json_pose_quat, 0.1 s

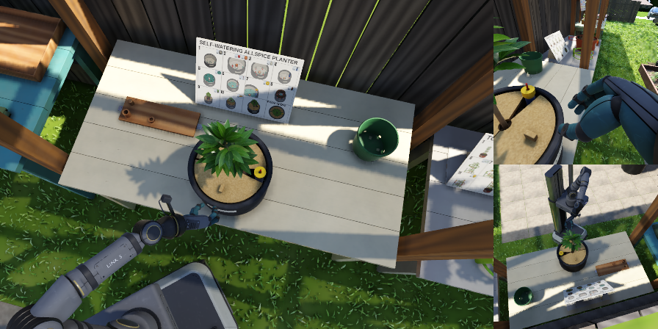R 288 -380 331, 43 -47 -77, -75 -66 -2, 26, tips 13 20 105, 18 58 105, 3 59 105. Base. Camera 79 -406 1395, 25 -13 -96, -48 -88 0
{"arm": {"position": [0.288, -0.380, 0.331], "rotation": [0.131, 0.857, -0.388, 0.313], "gripper": 0.026, "thumb": [0.013, 0.020, 0.105], "index": [0.018, 0.058, 0.105], "middle": [0.003, 0.059, 0.105]}, "base": [0.000, 0.000, 0.000]}

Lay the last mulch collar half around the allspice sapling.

{"done": true}
